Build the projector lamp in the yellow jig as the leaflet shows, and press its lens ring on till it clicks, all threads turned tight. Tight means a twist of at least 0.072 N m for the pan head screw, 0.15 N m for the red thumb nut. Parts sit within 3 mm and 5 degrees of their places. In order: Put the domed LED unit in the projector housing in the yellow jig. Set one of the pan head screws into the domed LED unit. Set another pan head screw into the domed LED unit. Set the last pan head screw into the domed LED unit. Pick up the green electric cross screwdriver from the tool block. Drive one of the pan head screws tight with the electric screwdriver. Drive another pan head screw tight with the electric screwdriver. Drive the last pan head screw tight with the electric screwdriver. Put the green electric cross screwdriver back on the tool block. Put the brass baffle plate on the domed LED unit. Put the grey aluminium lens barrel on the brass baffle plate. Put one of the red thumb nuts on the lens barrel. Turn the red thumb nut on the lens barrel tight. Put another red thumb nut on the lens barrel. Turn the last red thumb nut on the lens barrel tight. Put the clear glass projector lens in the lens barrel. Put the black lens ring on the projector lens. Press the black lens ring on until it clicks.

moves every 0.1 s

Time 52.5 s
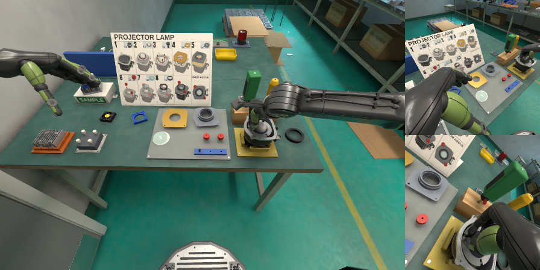C551 R544612354500600501502499600000t515535625i516557626m506544573r490540565l479540558e610549292 L425565333554582480465500406096t515512623i521394624m504394625r487393622l472396602e371564258 E499551

Rt500496500i499504500
Rt500495500i499505500
hold
Rt500499500i500502500m500500501r500500501l500500501
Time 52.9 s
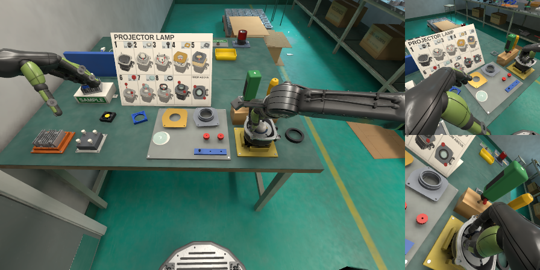C551 R544612354500600501502499600007t515531625i515561626m506544573r490540565l479540558e610549292 L425565333554582480465500406096t515512623i521394624m504394625r487393622l472396602e371564258 E499551

hold
Rm500500501
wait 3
R500496499
R500489499
R498480499
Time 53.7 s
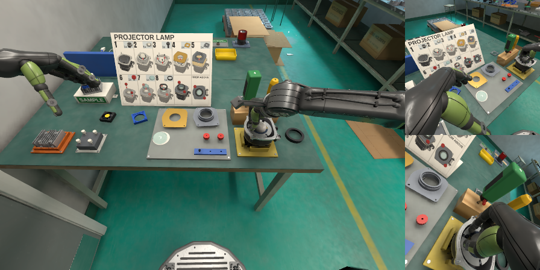C551 R544611354500600501502499600007t515531625i516562626m506544574r490540566l479540559e610548292 L425565333554582480465500406096t515512623i521394624m504394625r487393622l472396602e371564258 E499551

R494472497
R482474494
R467486490500500499500e479490518
R457498488e468494525
